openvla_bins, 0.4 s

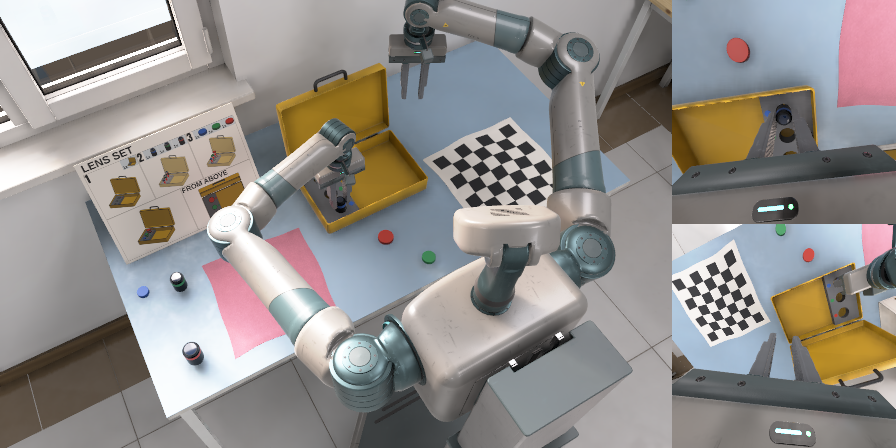R 190 -327 1525, 3 53 85, -100 -1 4, 30. L 11 -64 1660, 3 54 84, -88 41 -23, 29. Base. Camera 1432, -3 -54 -84

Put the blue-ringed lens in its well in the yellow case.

128 128 128 128 128 128 59 128 136 140 128 128 128 33 128 128 128
